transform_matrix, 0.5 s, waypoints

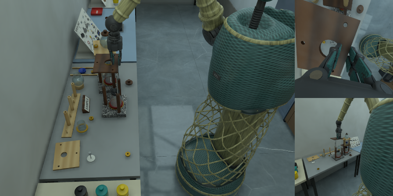R 636 -366 1128, 0 0 -100, -93 38 0, 24. Base. Camera 993 786 1972, -32 -65 -69, -91 42 2
matrix: -0.378 -0.926 0.001 0.636 -0.926 0.378 -0.003 -0.366 0.002 -0.001 -1.000 1.128; gripper: 0.024
base: 0.000 0.000 0.000

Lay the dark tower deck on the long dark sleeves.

matrix: -0.378 -0.926 0.000 0.620 -0.926 0.378 -0.002 -0.360 0.002 0.000 -1.000 1.103; gripper: 0.010
